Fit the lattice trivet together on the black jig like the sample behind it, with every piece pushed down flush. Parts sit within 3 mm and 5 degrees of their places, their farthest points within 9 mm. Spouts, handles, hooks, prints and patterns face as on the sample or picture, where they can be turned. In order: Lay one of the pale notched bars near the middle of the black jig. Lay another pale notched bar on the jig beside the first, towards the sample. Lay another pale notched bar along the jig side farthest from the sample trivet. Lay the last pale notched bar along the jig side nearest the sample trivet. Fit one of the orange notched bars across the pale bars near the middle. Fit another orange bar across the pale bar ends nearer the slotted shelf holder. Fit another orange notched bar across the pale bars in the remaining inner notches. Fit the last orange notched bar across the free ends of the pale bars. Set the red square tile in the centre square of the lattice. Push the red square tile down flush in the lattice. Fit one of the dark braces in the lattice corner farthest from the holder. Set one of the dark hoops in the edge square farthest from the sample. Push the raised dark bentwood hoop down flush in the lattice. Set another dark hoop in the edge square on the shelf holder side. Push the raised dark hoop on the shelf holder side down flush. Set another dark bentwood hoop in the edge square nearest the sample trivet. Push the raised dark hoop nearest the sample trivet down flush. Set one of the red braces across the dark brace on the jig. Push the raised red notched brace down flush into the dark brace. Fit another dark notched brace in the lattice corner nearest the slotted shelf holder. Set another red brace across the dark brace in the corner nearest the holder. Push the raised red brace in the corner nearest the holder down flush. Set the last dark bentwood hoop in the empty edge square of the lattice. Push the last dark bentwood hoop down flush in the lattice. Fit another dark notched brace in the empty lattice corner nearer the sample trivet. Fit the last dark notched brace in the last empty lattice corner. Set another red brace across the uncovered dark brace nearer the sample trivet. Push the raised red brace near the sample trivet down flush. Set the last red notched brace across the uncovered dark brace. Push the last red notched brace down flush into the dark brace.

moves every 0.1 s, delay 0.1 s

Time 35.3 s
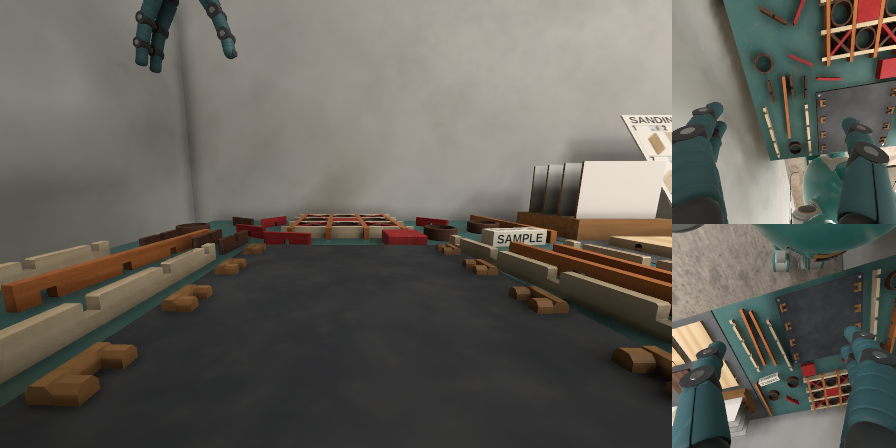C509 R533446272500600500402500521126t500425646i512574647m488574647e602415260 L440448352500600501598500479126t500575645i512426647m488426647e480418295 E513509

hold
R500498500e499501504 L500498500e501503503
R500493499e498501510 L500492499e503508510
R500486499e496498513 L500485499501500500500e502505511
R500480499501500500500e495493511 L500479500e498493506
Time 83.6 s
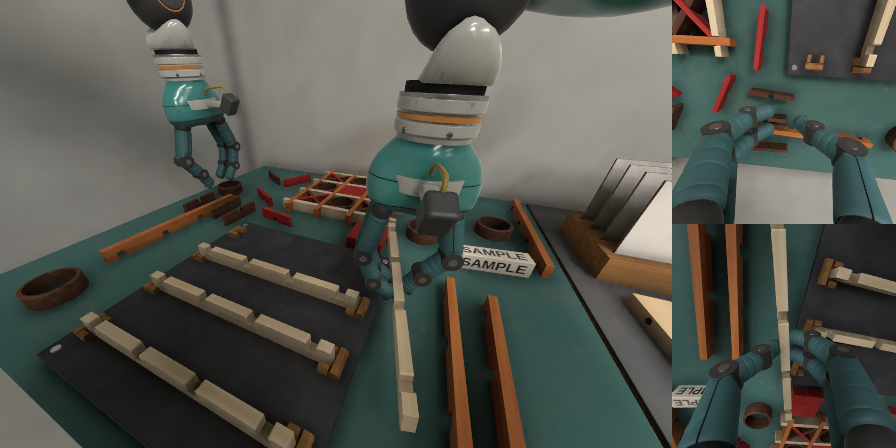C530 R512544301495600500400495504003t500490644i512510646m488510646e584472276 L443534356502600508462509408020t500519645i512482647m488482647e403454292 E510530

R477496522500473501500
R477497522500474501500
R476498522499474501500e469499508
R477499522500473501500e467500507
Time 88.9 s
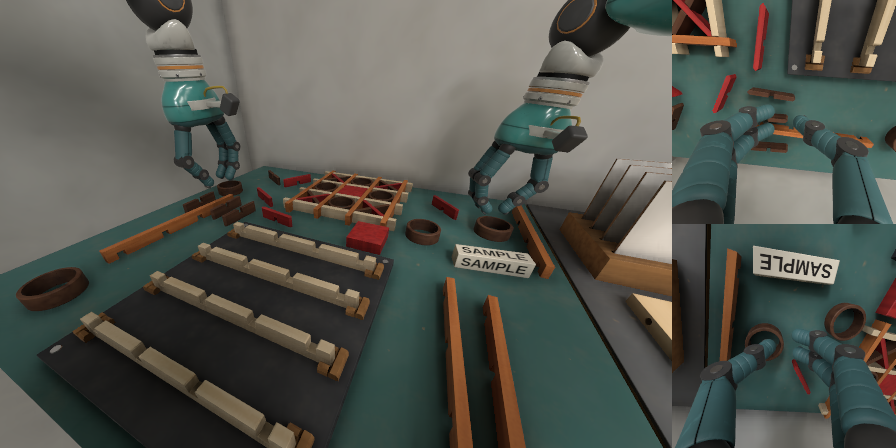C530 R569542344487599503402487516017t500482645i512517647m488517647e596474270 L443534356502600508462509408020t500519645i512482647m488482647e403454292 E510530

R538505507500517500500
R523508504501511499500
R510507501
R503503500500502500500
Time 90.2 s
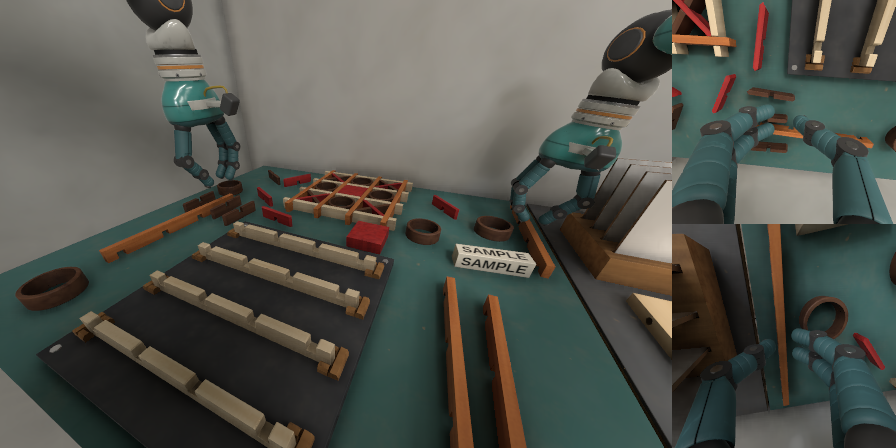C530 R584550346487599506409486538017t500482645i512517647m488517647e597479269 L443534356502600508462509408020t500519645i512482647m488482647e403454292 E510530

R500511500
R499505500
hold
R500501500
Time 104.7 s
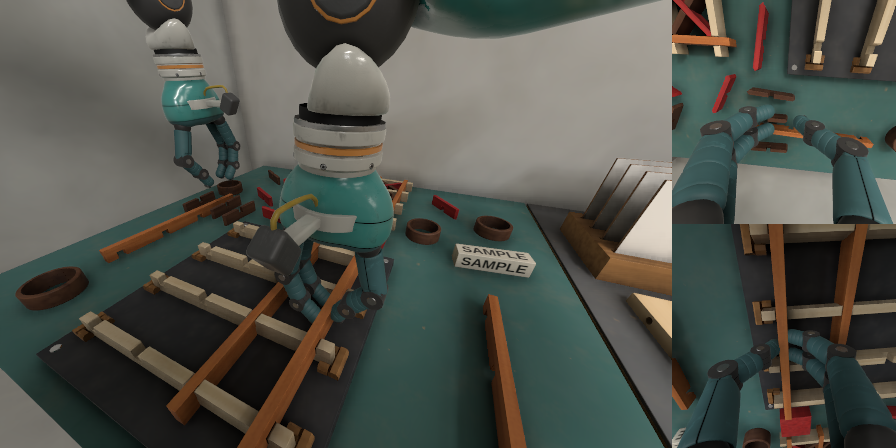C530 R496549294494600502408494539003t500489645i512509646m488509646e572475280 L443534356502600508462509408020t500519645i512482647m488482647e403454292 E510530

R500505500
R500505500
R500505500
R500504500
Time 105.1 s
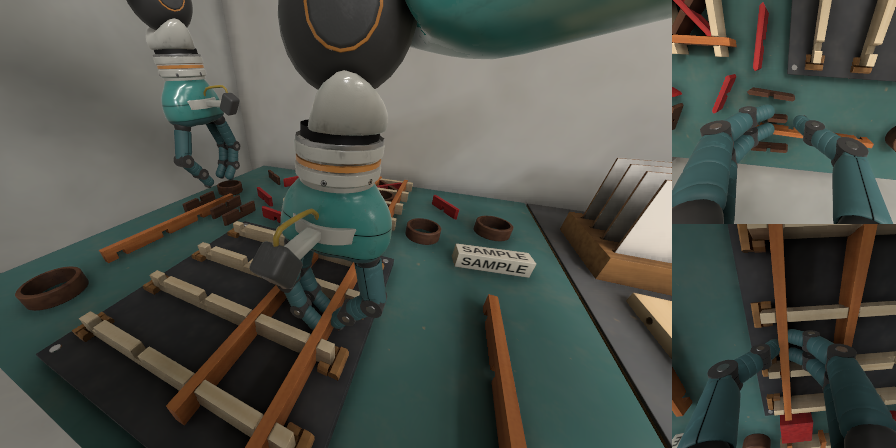C530 R496551294494600502408494539003t500489644i512509646m488509646e571476280 L443534356502600508462509408020t500519645i512482647m488482647e403453292 E510530

hold
hold
hold
R500502500t500523487i500480490m500480490
R500501500t500508496i500493497m500493497
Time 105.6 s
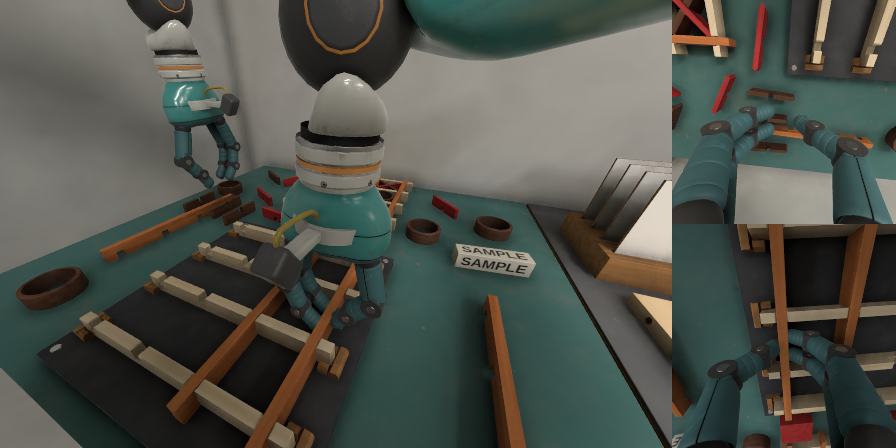C530 R496551294494600502408494539004t500488645i512509646m488510646e571476280 L443534356502600508462508408020t500519645i512482647m488482647e403454292 E510530

Rt500499500i500501500m500501500
R501499500t500498500i500502500m500502500
R501489500t500498500i500503500m500503500
R504479498t500497500i500504500m500504500
R520478489t500494500i500507500m500507500
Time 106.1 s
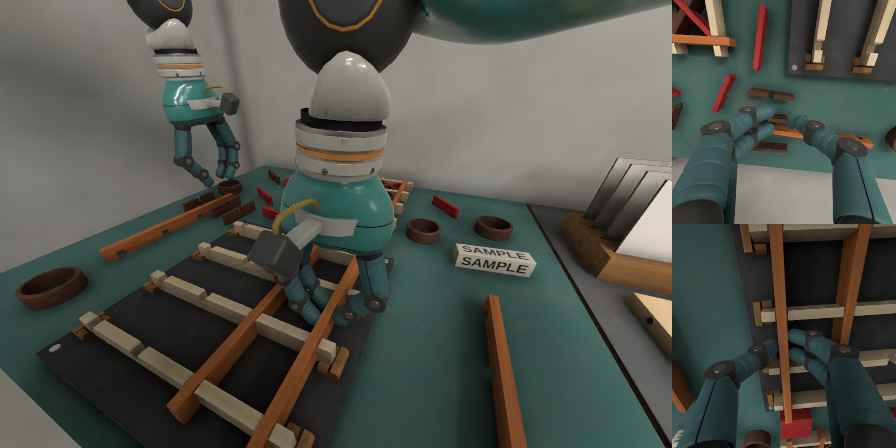C530 R496546293494600502408494539010t500485645i512513647m488513647e573473279 L443533356502600508462509408020t500519645i512482647m488482647e403453292 E510530

R537483479500500499500t500496500i500505500m500505500
R548490474e546486483
R551497472t500499501e548489478
R551501472499500499500
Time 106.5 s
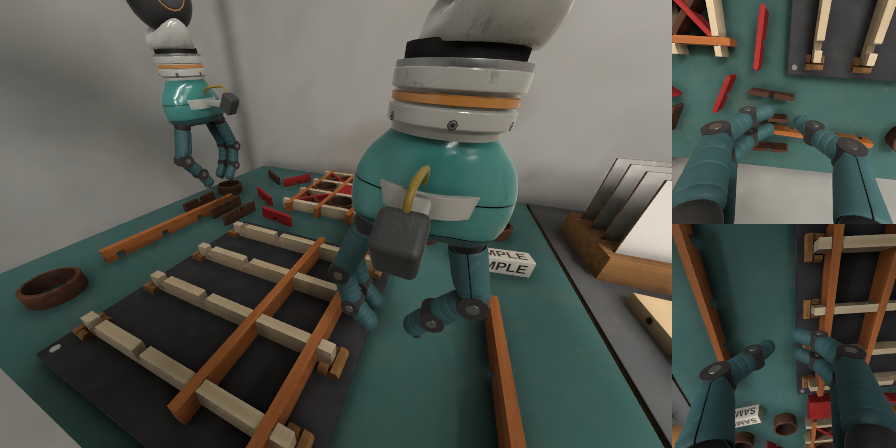C530 R516542283495600503408494539019t500481645i512518647m488518647e592468272 L443534356502600509462509408020t500519645i512482647m488482647e403453292 E510530

R547504474
R536507481
R522510488
R509507494
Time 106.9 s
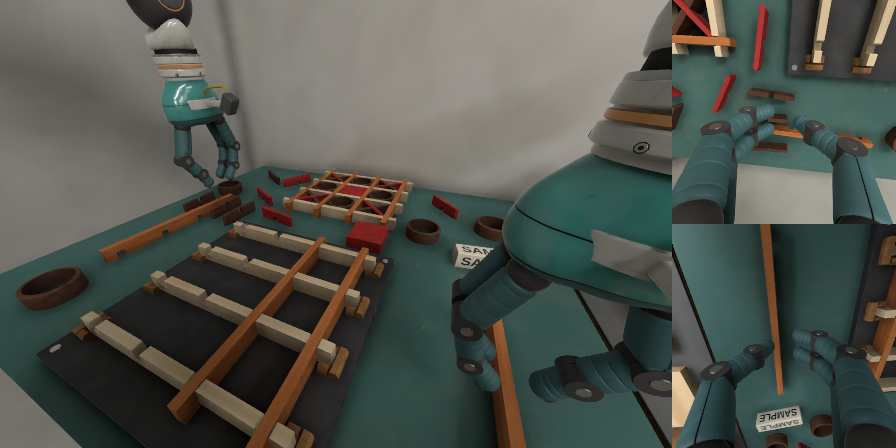C530 R532544275495600502408495539020t500481646i512518647m488518647e607468263 L443534356502600508462509408020t500519645i512482647m488482647e403453292 E510530

hold
hold
R500500501
hold
hold
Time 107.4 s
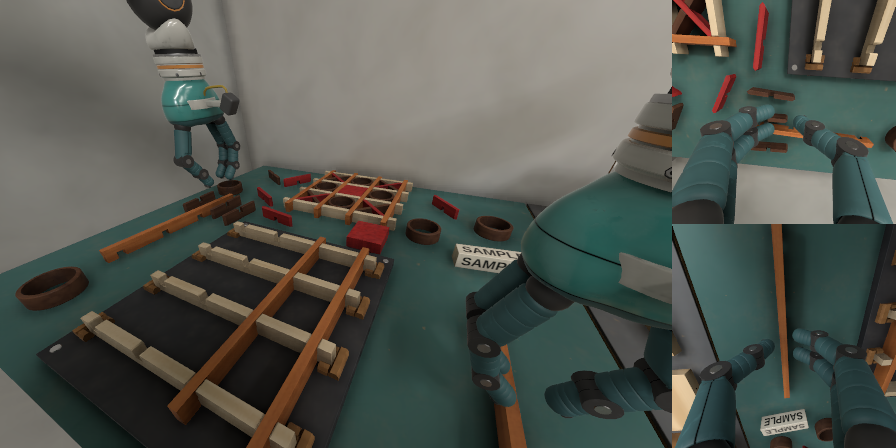C530 R532545274495600502408495539020t500481646i512518647m488518647e607468262 L443534356502600508462509408020t500519645i512482647m488482647e403453292 E510530

R500505500
R500510500
R500515500
R500517500
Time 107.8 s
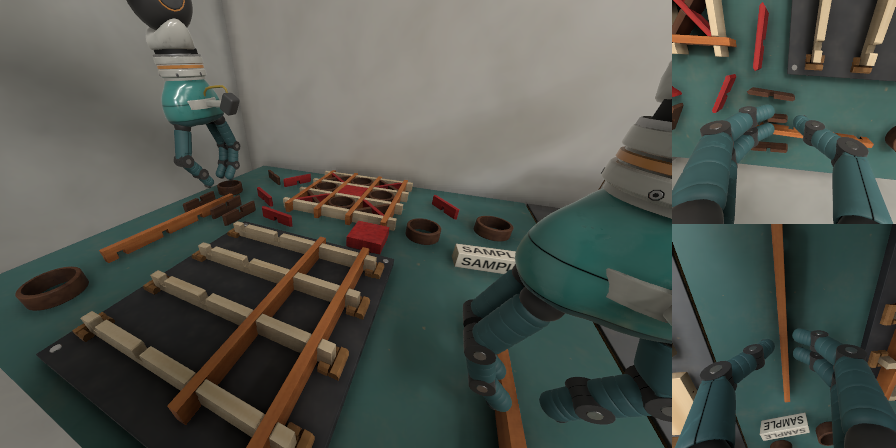C530 R532549274495600502408495539020t500481646i512518647m488518647e607471262 L443534356502600508462509408020t500519645i512482647m488482647e403453292 E510530

R500515500
R500512499
R500507499
hold
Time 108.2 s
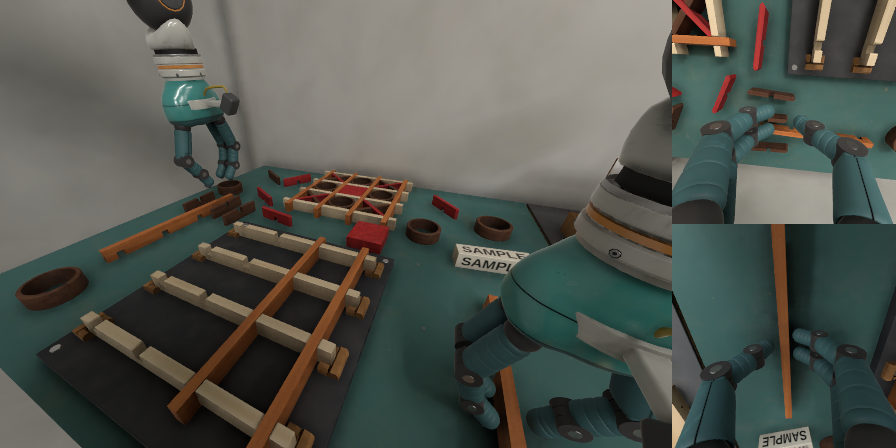C530 R532554274496600502408495539020t500481646i512518647m488518647e606474263 L443534356502600508462509408020t500519645i512482647m488482647e403453292 E510530

hold
Rt500505500i500496500m500496500
Rt500506500i500495500m500495500
Rt500506500i500495500m500495500
Rt500506500i500495500m500495500
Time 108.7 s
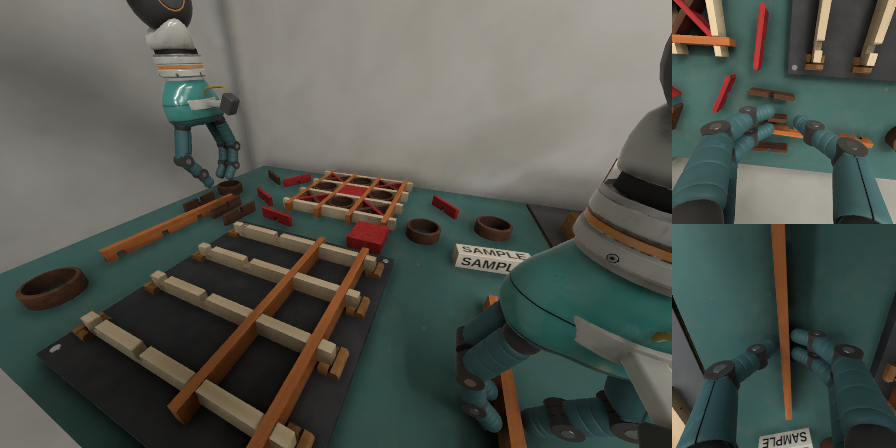C530 R532554274495600502408495539011t500486646i512514647m488514647e606474262 L443534356502600508462509408020t500519645i512482647m488482647e403453292 E510530

Rt500506500i500495500m500495500
Rt500501500i500494500m500495500
Rt500507497i500494498m500494498
Rt500520489i500485493m500485493
Rt500532480i500478487m500477487
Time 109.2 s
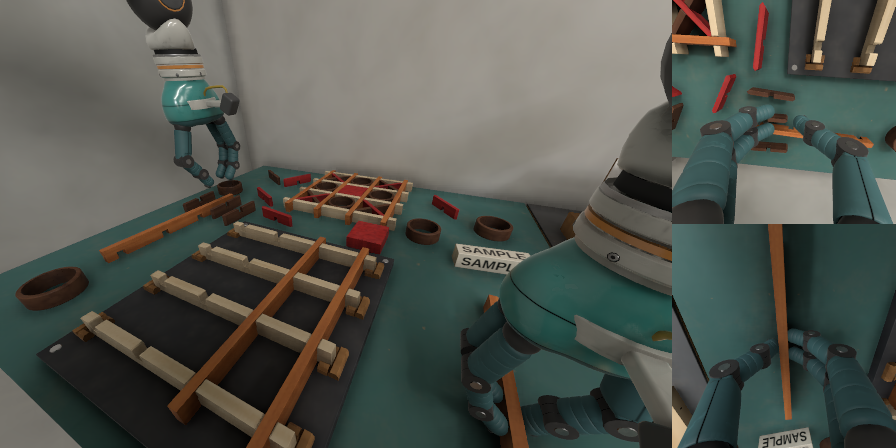C530 R532554274495600502408495539005t500488646i512510647m488511647e606474262 L443534356502600508462509408020t500519645i512482647m488482647e403454292 E510530

Rt500533478i500476486m500476486
Rt500533478i500475486m500475486
Rt500532479
hold
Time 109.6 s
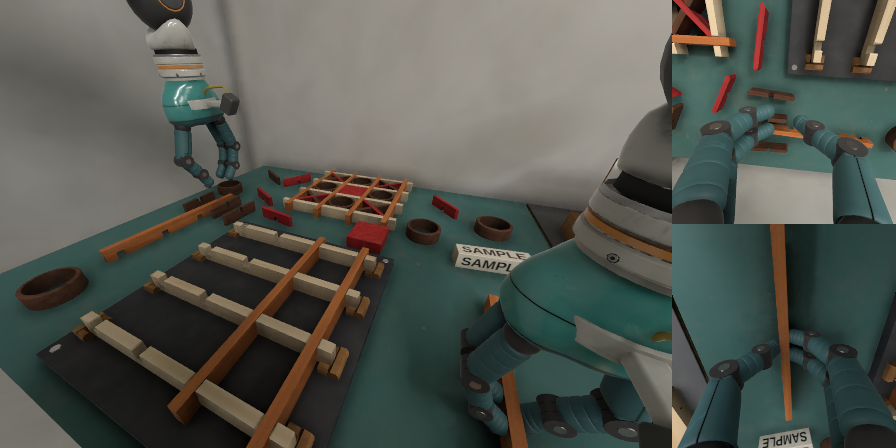C530 R532554274495600502408495539003t500490645i512510646m488510646e606474262 L443534356502600508462509408020t500519645i512482647m488482647e403454292 E510530

hold
R500489500
R497478502
R483473509e486482512
R468476516500501499500
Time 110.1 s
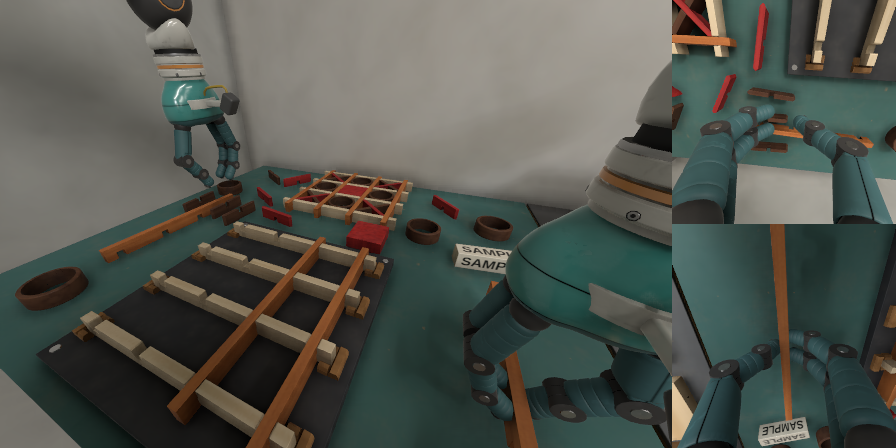C530 R529546276495600502408495539003t500490645i512510646m488510646e604469265 L443534356502600509462509408020t500519645i512482647m488482647e403453292 E510530

R456483521
R451492524500500500500
R449497526
R448498526
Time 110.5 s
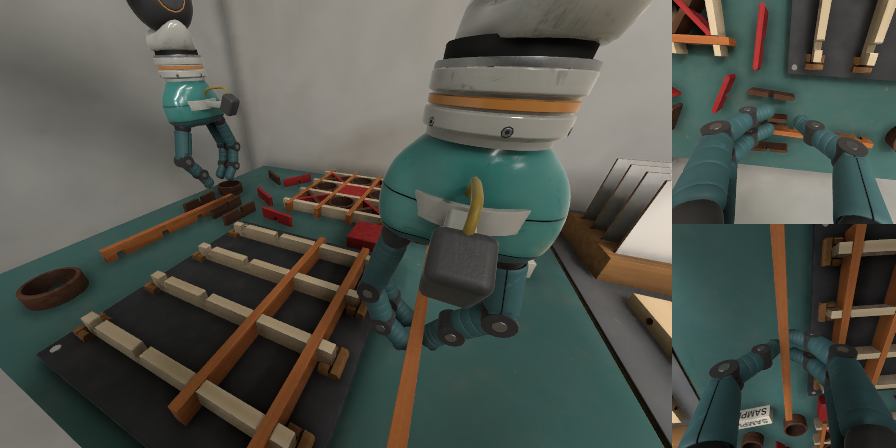C530 R509542286496600502408496540003t500490645i512510646m488510646e584469276 L443534356502600508462508408020t500519645i512482647m488482647e403454292 E510530

R448499525e448502516
R448499525e448501512
R449499526e447502508
R450499526
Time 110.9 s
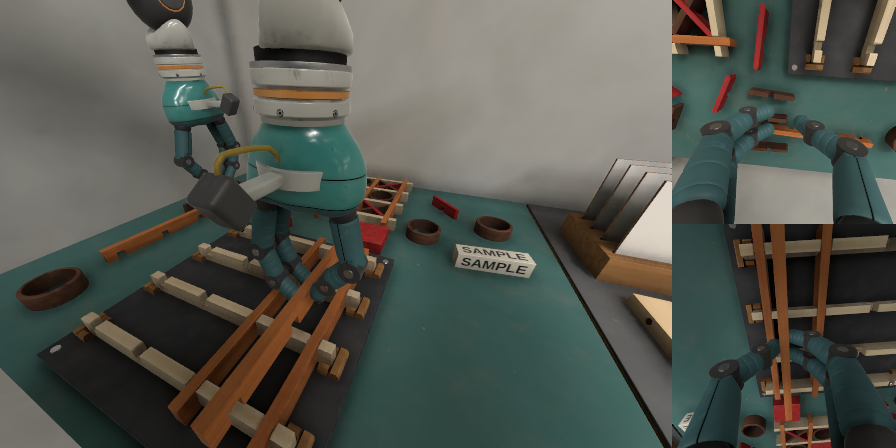C530 R485541296496600501408496540003t500490645i512510646m488510646e561471281 L443534356502600508462508408020t500519645i512482647m488482647e403454292 E510530

R450500525
R454502523
R466505517
R480508511
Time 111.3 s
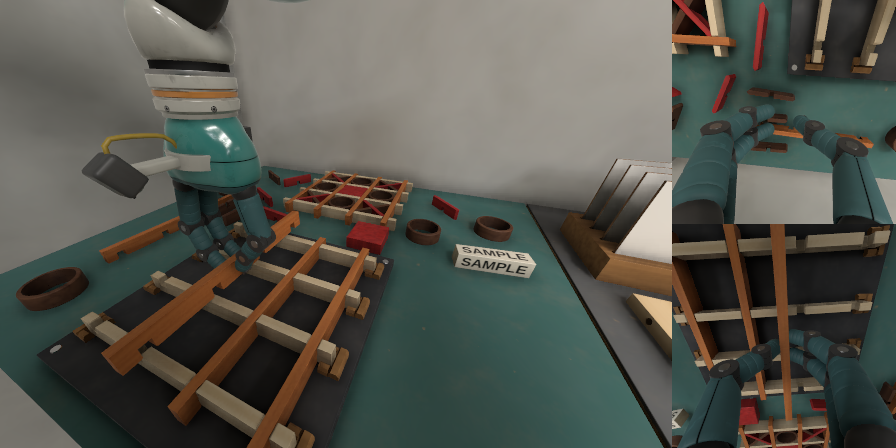C530 R466542305497600501408496540003t500490645i512510646m488510646e539473280 L443534356502600508462509408020t500519645i512482647m488482647e403454292 E510530

R491506506
hold
hold
hold
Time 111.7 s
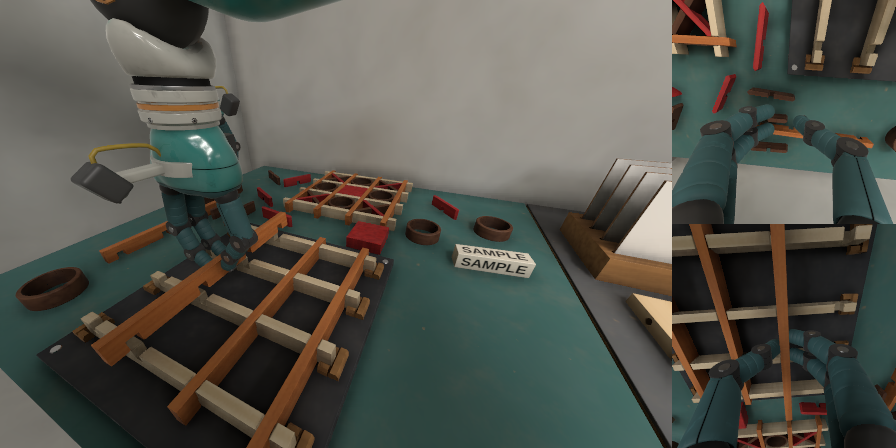C530 R463544307496600502408496539003t500490645i512510646m488510646e535474279 L443534356502600508462509408020t500519645i512482647m488482647e403454292 E510530

R501502500501500503500
R502503500502499505500
R502503501
R501503500
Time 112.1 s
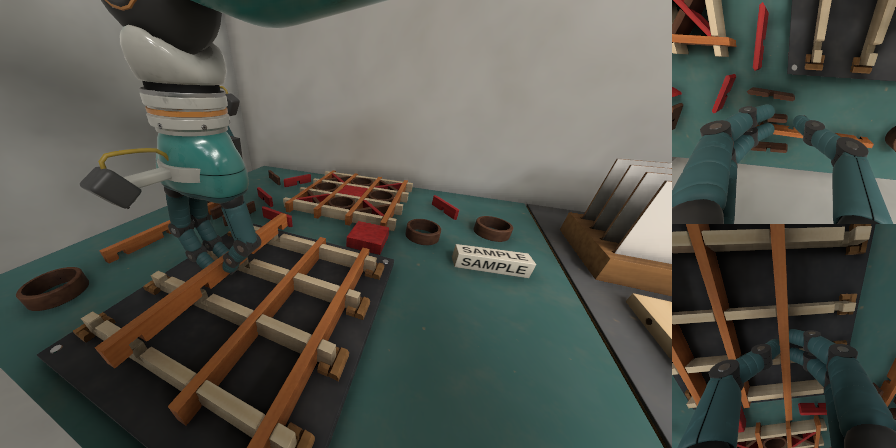C530 R464545307491600504408491538003t500490645i512510646m488510646e539475280 L443534356502600508462508408020t500519645i512482647m488482647e403454292 E510530

hold
hold
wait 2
R500501501
R500502501
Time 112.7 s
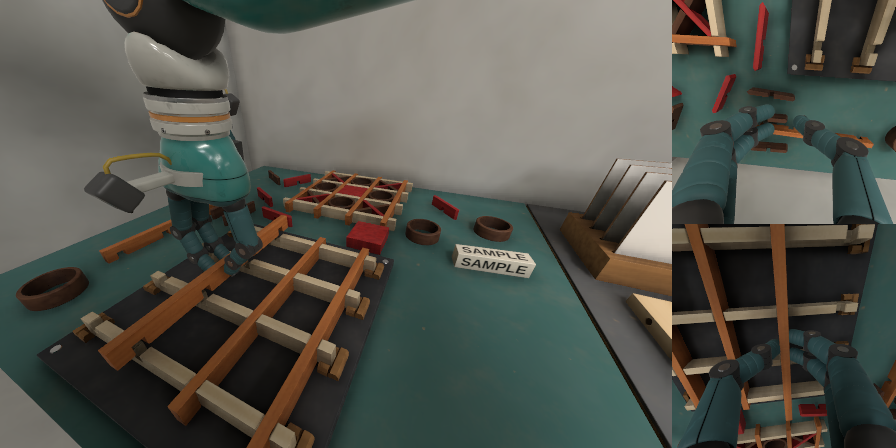C530 R464545307492600504408491539003t500490645i512510646m488510646e539476280 L443534356502600508462509408020t500519645i512482647m488482647e403454292 E510530

R500504500
R500505499
R500505500t500531481i500474486m500474486
R500505500
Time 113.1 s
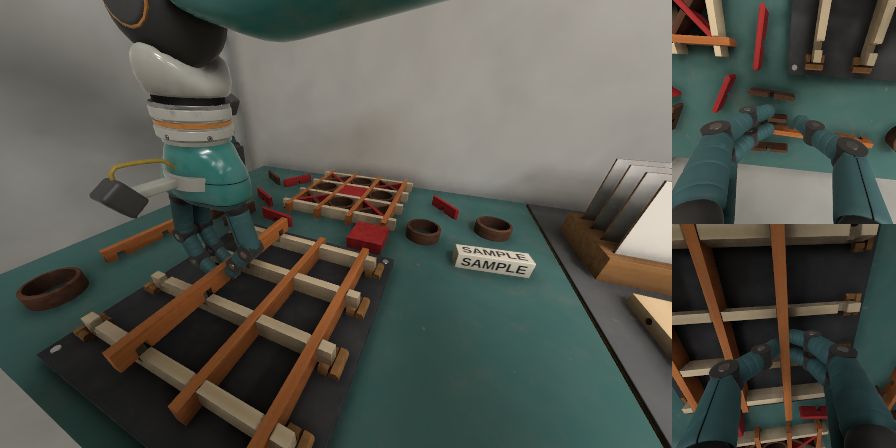C530 R464547307492600504408491539003t500490645i512510646m488510646e539477280 L443534356502600508462509408020t500519645i512482647m488482647e403454292 E510530

R500505500
R500505500
R500505500
R500505500
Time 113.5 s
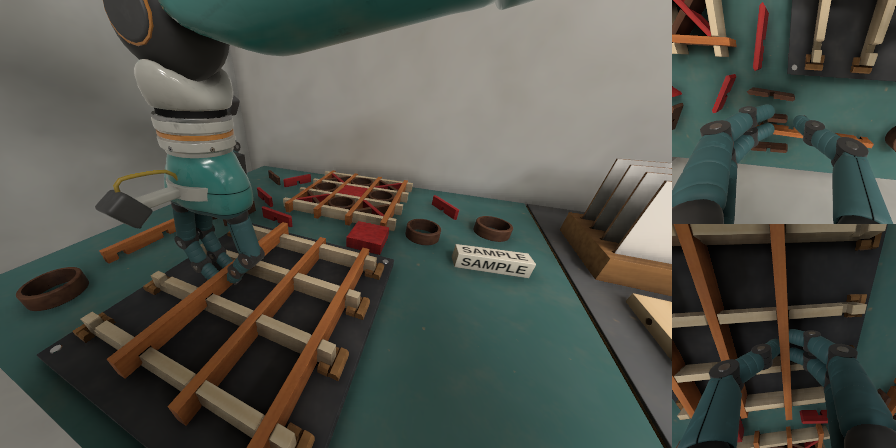C530 R464549307492600504408491538003t500490645i512510646m488510646e539478279 L443534356502600508462509408020t500519645i512482647m488482647e403454292 E510530

R500506500
R500505500e500500500
R500505500e500499500
R500504500
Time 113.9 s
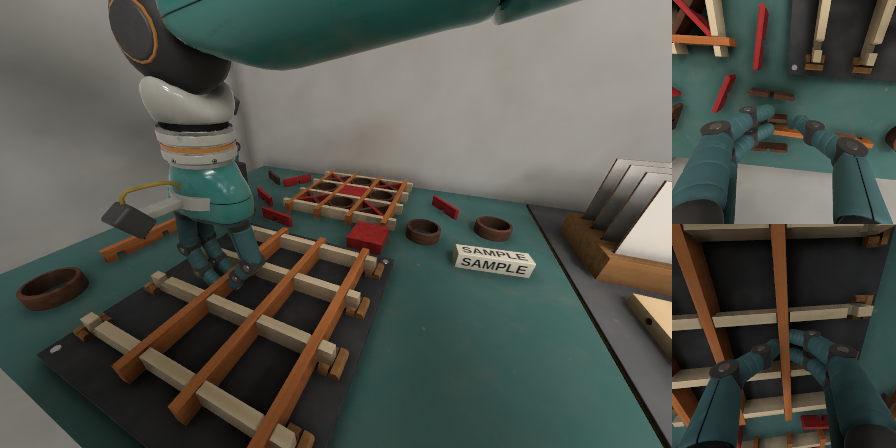C530 R464551307492600504408491539003t500490645i512510646m488510646e538479279 L443534356502600508462508408020t500519645i512482647m488482647e403454292 E510530

R501504500
hold
hold
hold
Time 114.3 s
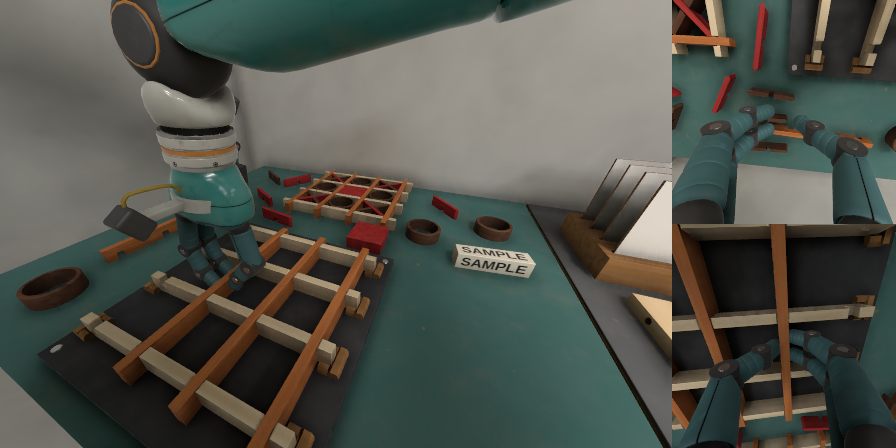C530 R464551307491600504408490539003t500490645i512510646m488510646e538479279 L443534356502600508462508408020t500519645i512482647m488482647e403454292 E510530

R500502500t500524487i500480490m500480490 L497501500500508500500
R500501500t500509496i500493497m500493497 L493502500500516500500
Rt500499500i500501500m500501500 L487504499500525500500
R500499500t500498500i500502500m500502500 L484505498500532500500
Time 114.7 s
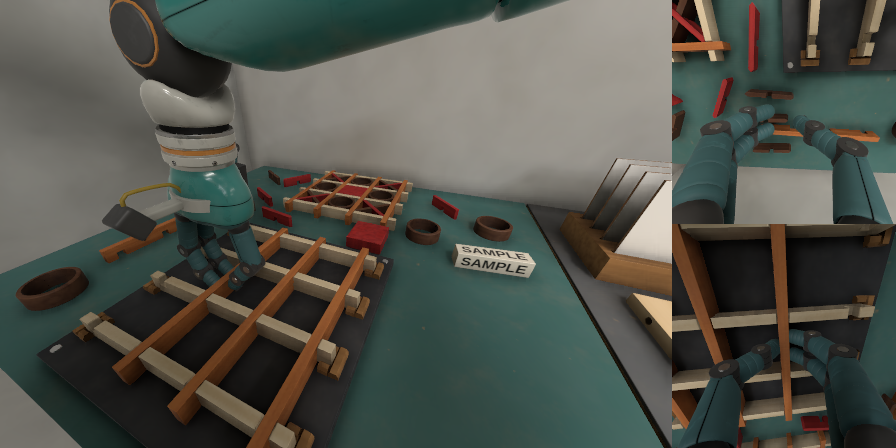C530 R464551307492600504408491539005t500489645i512511646m488511647e538479279 L441535356503600508447508416020t500519645i512482647m488482647e401455291 E510530

R500490500t500497500i500503500m500503500 L483506497500536500500
R502479500t500496500i500503500m500503500 L483506498500537500500e490504495
R513469500t500494500i500505500m500505500 L482506498501537500500e491503495
R526466498 L483507497500538500500e492506495
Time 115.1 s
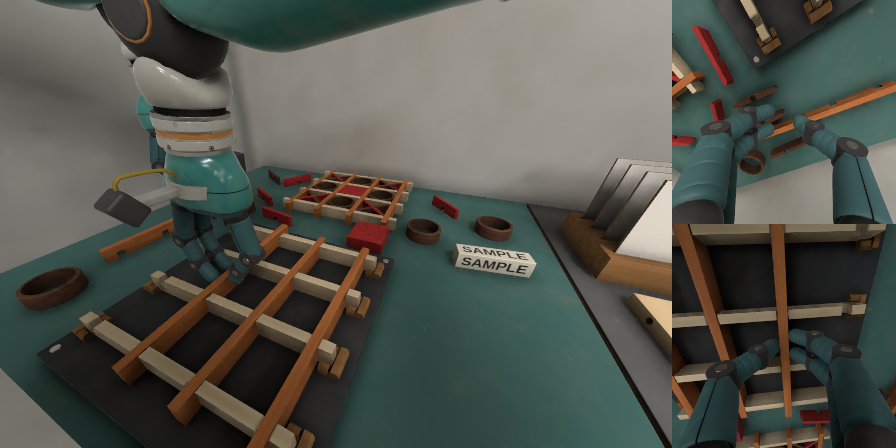C530 R465545307492600504408491538012t500485645i512514647m488514647e542474281 L433537355506600506411508455020t500519645i512482647m488482647e396457289 E510530

R541474497 L483507497500538501500e493507496
R551486495 L484508497500538501500e494507497
R557492495 L484508498500537500500e494507497
R556494495 L486508498501534500500e495507498
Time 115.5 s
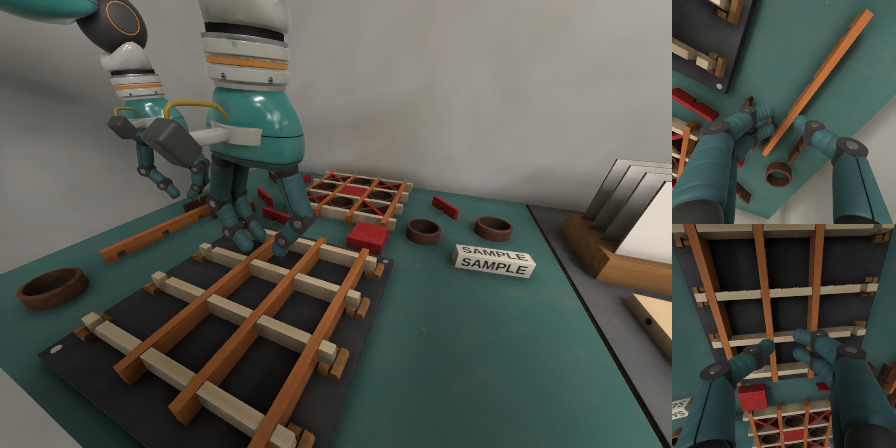C530 R484535306491600504408490538020t500481645i512518647m488518647e564468281 L426540353507600502401507510020t500519645i512482647m488482647e393461287 E510530

R557497494 L490509499501527500500e498507499
R556497494 L495509499500518500500
R557497495 L499507499500509500500
R556497495 L500503500500503501500
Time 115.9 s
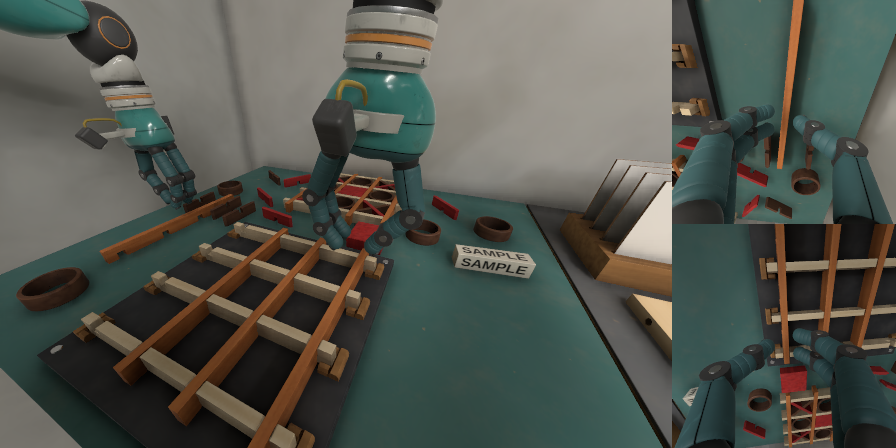C530 R509534304491600504408490538020t500481645i512518647m488518647e587467275 L422544353507600500410506544020t500519645i512482647m488482647e393464287 E510530

R555497495e545493476
R551499496e540493475
R537504497e527498480
R523506498e515501487
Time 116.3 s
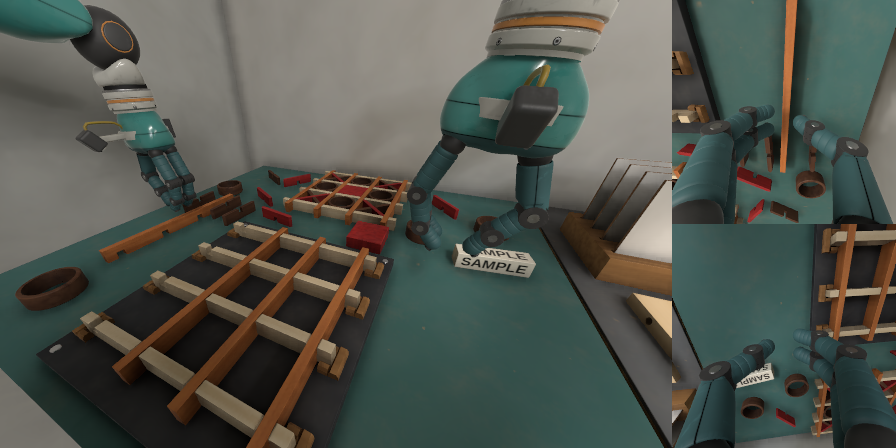C530 R532533302491600504408490539020t500481645i512518647m488518647e604464264 L422544353506600500411506545020t500519645i512482647m488482647e392463287 E510530

R510506499e507502495
hold
R500500501500501500500
hold
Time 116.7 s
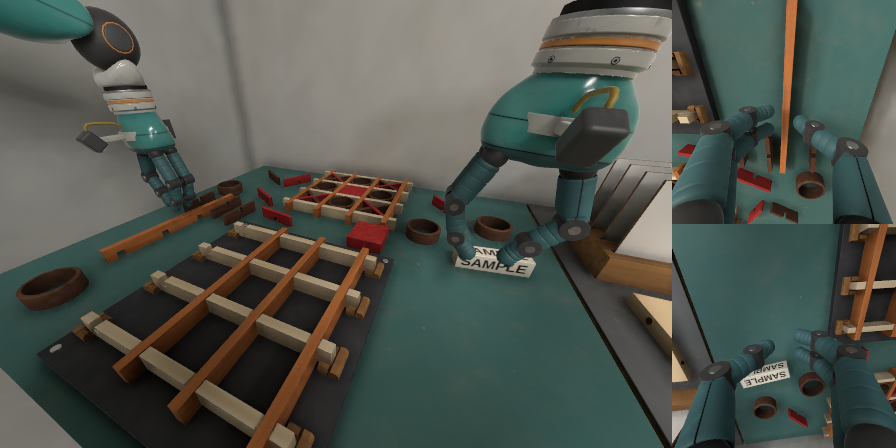C530 R536535302491600504408490539020t500481645i512518647m488518647e606465263 L422544353506600500411506545020t500519645i512482647m488482647e392463287 E510530

L500501500
L500505500
L500510500500499501500
L500514500
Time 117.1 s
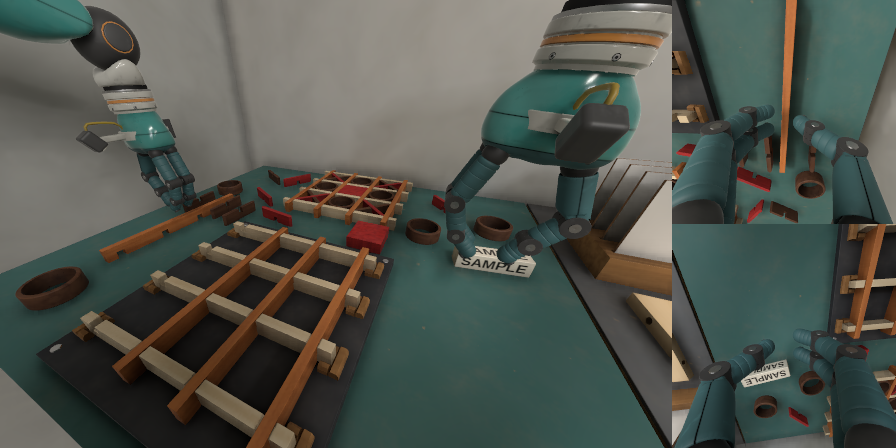C530 R536534302491600504409490539020t500481645i512518647m488518647e606465263 L422545353506600500411505545020t500519645i512482647m488482647e393464287 E510530

L500516500500500501500
L500514500
L500512499
L500507500
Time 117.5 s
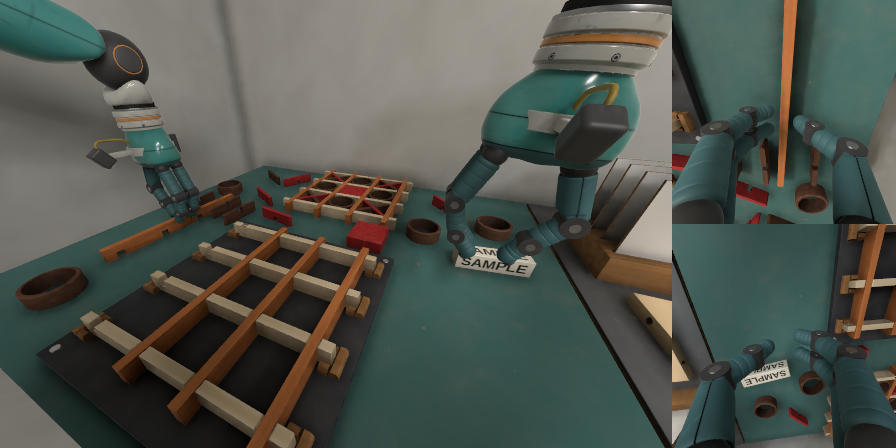C530 R536534302491600504409490539020t500481645i512518647m488518647e606465263 L422552353505600500411504545020t500519645i512482647m488482647e394468288 E510530

hold
hold
hold
Lt500495500i500505500m500505500
hold
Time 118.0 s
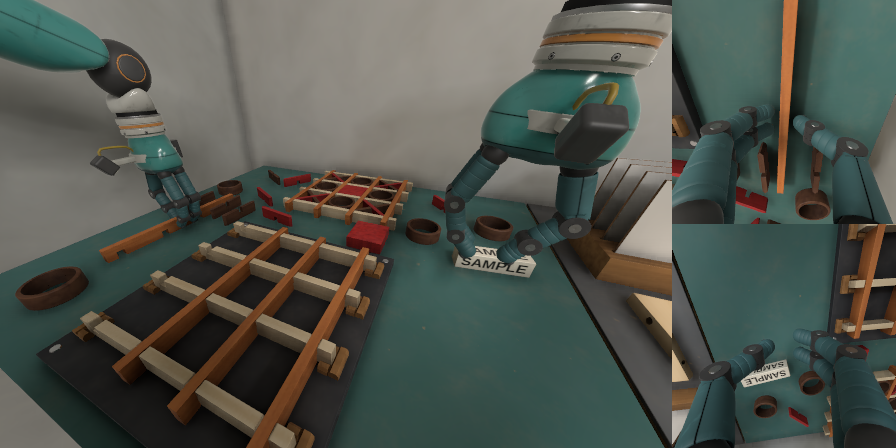C530 R536534302491600504409490539020t500481645i512518647m488518647e606465263 L422553353505600500411504545019t500518646i512482647m488482647e394468288 E510530

Lt500495500i500505500m500506500
Lt500495500i500505500m500506500
Lt500495500i500505500m500506500
Lt500495500i500505500m500506500
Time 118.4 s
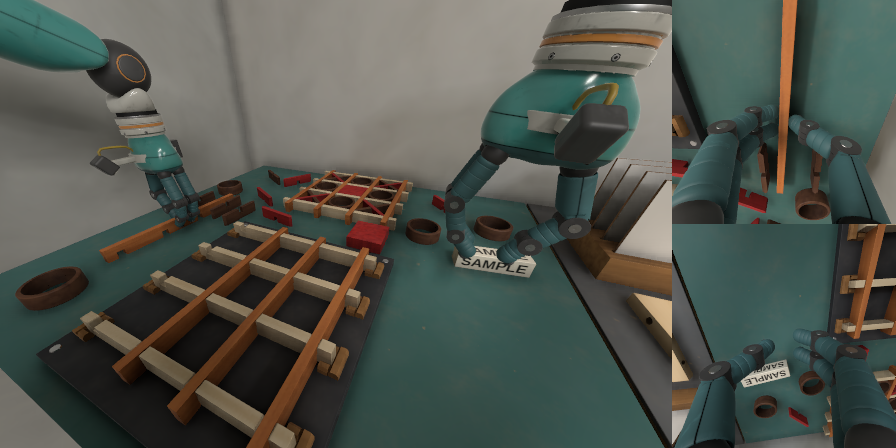C530 R536534302491600504409490539020t500481645i512518647m488518647e606465263 L422553353505600500411504545008t500513646i512488647m488488647e394468288 E510530

Lt500494498i500505498m500505498
Lt500482490i500514493m500515493
Lt500471482i500523488m500523487
Lt500468478i500525486m500526485
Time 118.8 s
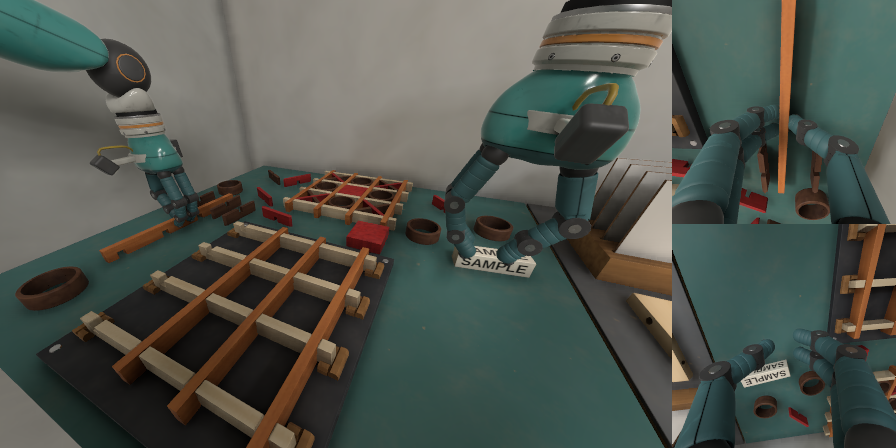C530 R536534302491600504409490539020t500481645i512518647m488518647e606465263 L422553353505600500411504545004t500511645i512489646m488490647e394468288 E510530

Li500526486m500527485
Lt500469480
hold
hold
L500490500
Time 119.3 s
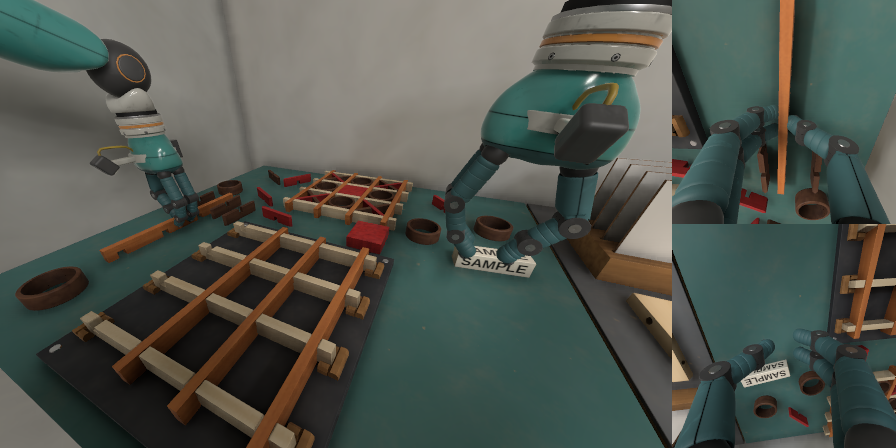C530 R536534302491600504409490539020t500481645i512518647m488518647e606465263 L422553353505600500411504545003t500510645i512489646m488490647e394468288 E510530

L502480498
L508474488500499500500e492479493
L516475476
L523481466500499499500
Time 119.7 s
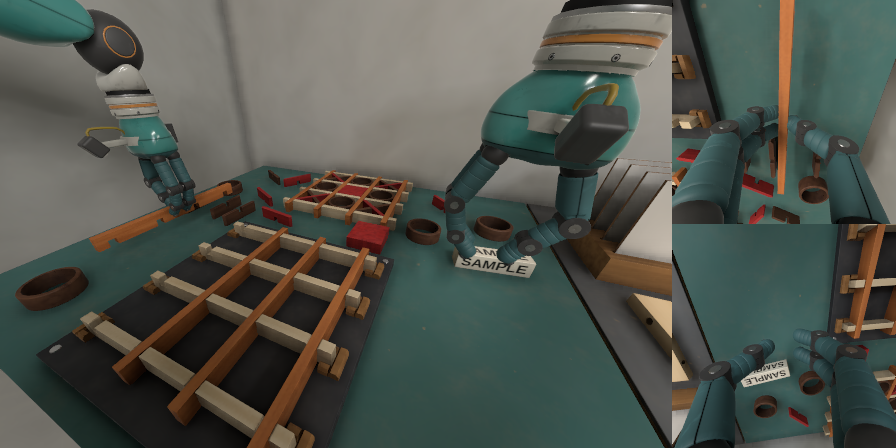C530 R536534302491600504409490539020t500481645i512518647m488518647e606465263 L426543348505600500410504544003t500510645i512489646m488490647e391461285 E510530

L528491458499498499500
L530496456
L530498456499499499500
L529500457499499499500
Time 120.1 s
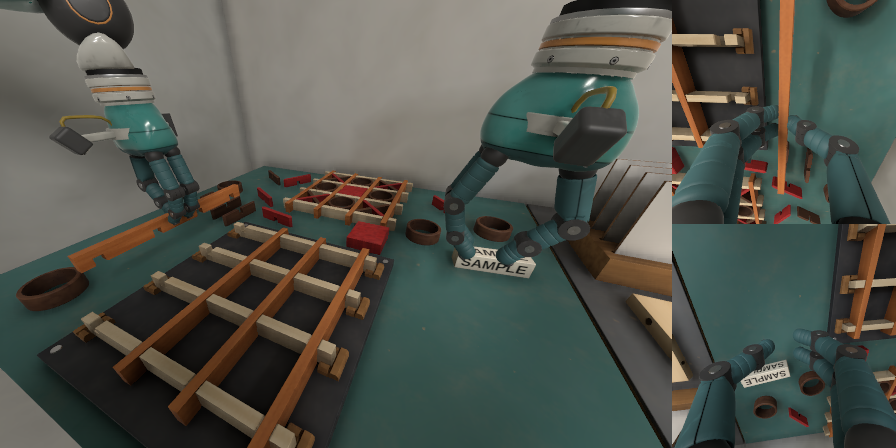C530 R536535302491600504409490539020t500481645i512518647m488518647e606465263 L439541329506600500409505542003t500510645i512489646m488490647e386456281 E510530

L527501461499499499500e499494498
L519505472499499499500e501497501
L511508483499499499500e502501502
L505507492
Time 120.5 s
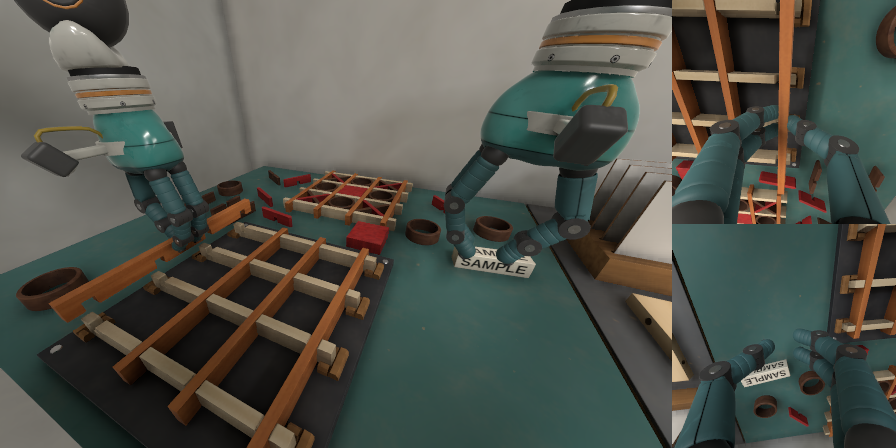C530 R536535302491600504409490539020t500481645i512518647m488518647e606465263 L448543317507600499409507540003t500510645i512489646m488490647e386455281 E510530

hold
hold
L500500500
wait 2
L500501500500500499500
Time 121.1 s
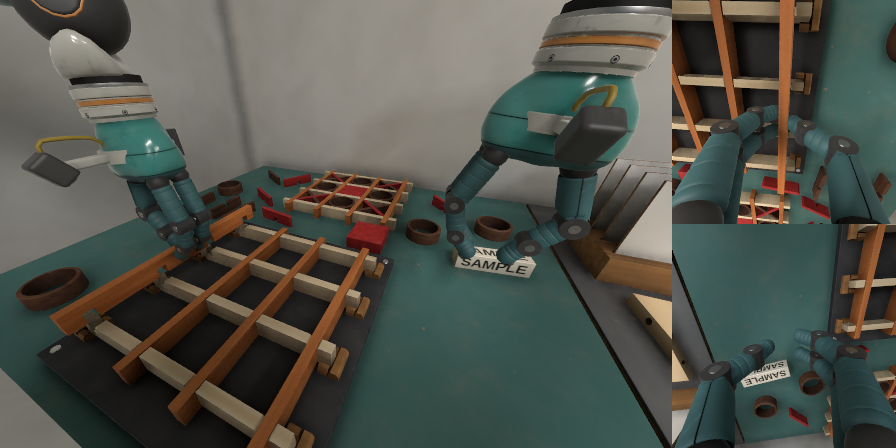C530 R536535302491600504409490539020t500481645i512518647m488518647e606465263 L448543316507600499409507540003t500510645i512489646m488490647e386455281 E510530

L500502501
L500503501
hold
L500501500
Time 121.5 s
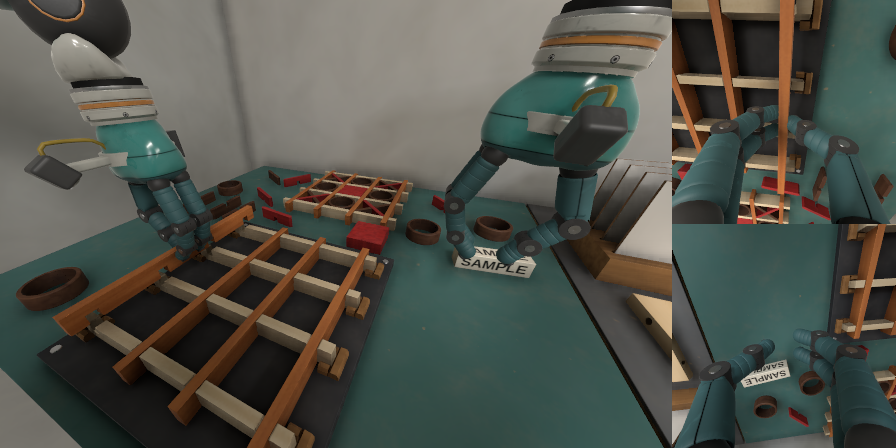C530 R536535302491600504409490539020t500481645i512518647m488518647e606465263 L448544316508600499409508540003t500510645i512489646m488490647e386456281 E510530

hold
hold
L500501499
L500502499499500499500
L500503500
